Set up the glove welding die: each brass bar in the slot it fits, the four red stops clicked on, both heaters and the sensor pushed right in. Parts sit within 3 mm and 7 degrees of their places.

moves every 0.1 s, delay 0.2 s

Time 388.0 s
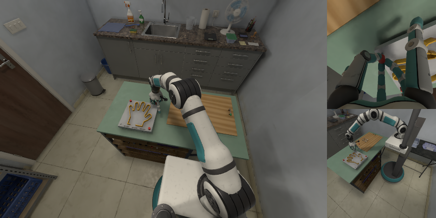C554 R484697410499600504400498501011t500487646i596469643m508512646r492511646l411471645e520580327 E512554

hold
R500500499
R500501499
R500502498
R500502498
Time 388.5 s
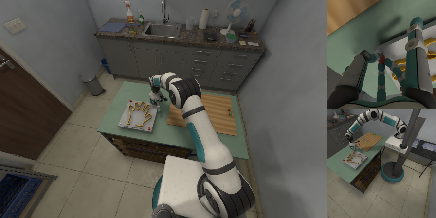C554 R484697410499600504400498501011t500487646i596469643m508512646r492511646l411471645e520580328 E512554

R500502498
R501501499
R501501499
R501501499
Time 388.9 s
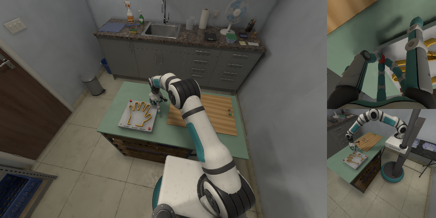C554 R484699409499600504400499501011t500487646i596469643m508512646r492511646l411471645e519581328 E512554

R501501499
R501500499
R501501499t500523484r512483487
R501502499
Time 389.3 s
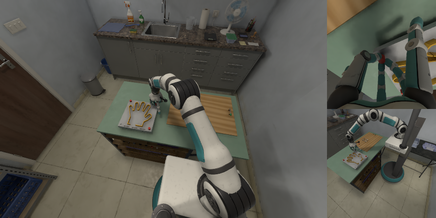C554 R484700410499600504400498501011t500487646i596469643m508512646r492511646l411471645e519582328 E512554

hold
R501501498
hold
hold
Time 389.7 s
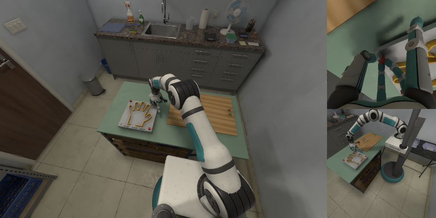C554 R484701410499600504400498501011t500487646i596469643m508512646r492511646l411471645e519582328 E512554

hold
R501500499
R501502499
R501504499
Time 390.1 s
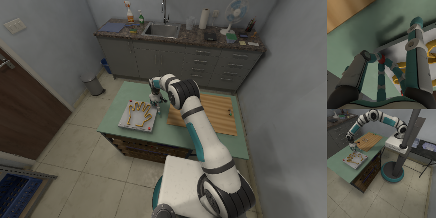C554 R484701410498600504400498501011t500487646i596469643m508512646r492511646l411471645e519582328 E512554

R501505498
R501507498
R501509498499500500500
R501510498
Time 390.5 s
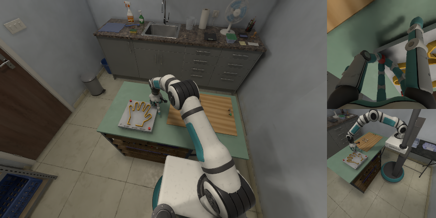C554 R484702410498600504400498501011t500487646i596469643m508512646r492511646l411471645e519583329 E512554

R501511498t500523483m488482486r513482486
hold
R501508497
R502506497
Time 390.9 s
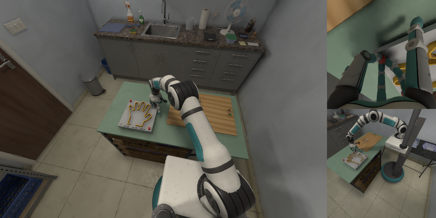C554 R483703411498600504400498501011t500488645i596469643m508512645r492511645l411471645e519585330 E512554

R502503497
R501502498
R501502498
hold
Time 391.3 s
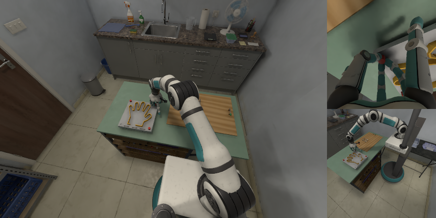C554 R484702410498600504400498501011t500488645i596469643m508512645r492511646l411471645e519584329 E512554

hold
R501501498t500517489i503499498m491487491r510487490
Rt500505498i501500500m497496498r503496498
Rt500499500m501500500r500501500
R501501498
Rt500499499m500500499r500500499
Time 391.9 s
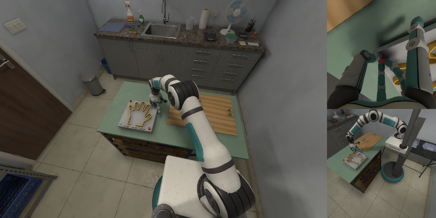C554 R484702410498600503400498501013t500487646i596468642m509513646r491512646l411471645e519584329 E512554

R501500498i499500501m501501499r500500499
R501495498t500497500i501499499m502502500r498502500l497499499
R501489499t500496500i502499499m502503500
R503482500t500497500m501502500
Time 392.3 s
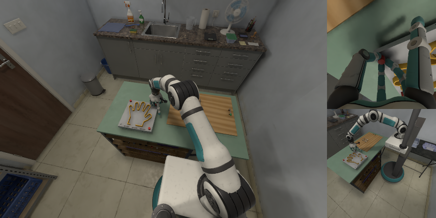C554 R484702409498600503400498501017t500485645i597468642m510514645r490514646l411471645e519584329 E512554

R506480501i507498496m500500501l492498496
R517485505500503500500t500499501i508498494m501500501r500501500l487496492
R529494509499505500500t500497501i512497491m502501501r499502500l487496492
R544498515499507500500t500497501i509498493m502502500l488496491
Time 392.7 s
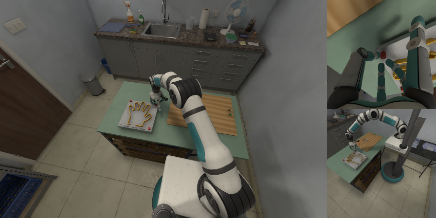C554 R486696410498600504400498502022t500482645i598468641m511516646r488515646l405469642e520580328 E512554

R555499519499509500500i509497492l491497492
R559499520499510499500i506498495l495498496
R559498520499510499500t500499500r499501500
R555499519499509499500l496499496
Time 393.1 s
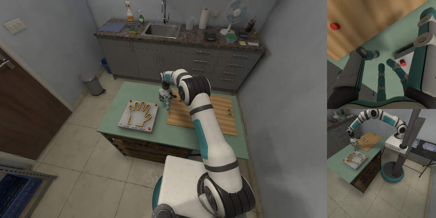C554 R506695418499600502401499514026t500479646i609465633m513517646r488517646l392465634e529580331 E512554

R549499517500508500500i501500499l497499497
R540500513500507500500
R532500511500506499500
R523505507499504499500
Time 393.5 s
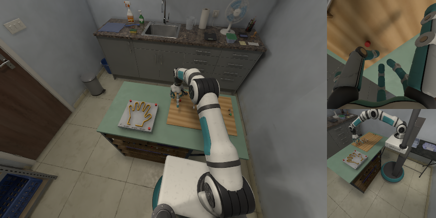C554 R529695426499600501404499527028t500478646i612464630m513518646r487518646l388464630e540585335 E512554

R515510504500502500500
R508510501
R504506500
hold
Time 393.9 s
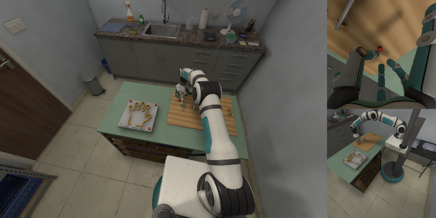C554 R538699430500600500405500532028t500478646i613464629m513518646r487518646l388463629e545591338 E512554

R501500499
hold
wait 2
R501500499500501500500
R501502499
